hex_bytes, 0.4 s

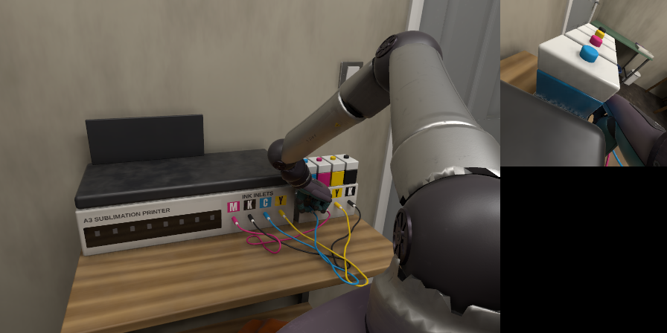R 180 457 849, -5 98 18, 97 0 25, 0, tips 15 36 105, 19 56 108, 7 45 63, -10 43 56, -22 42 51. Base. Camera 1296, 1 35 94, 100 -2 0

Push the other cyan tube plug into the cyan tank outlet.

7788297FA7F87F7817F857BC70D8757CF8FA88A8008008008008008008008008008057FE802
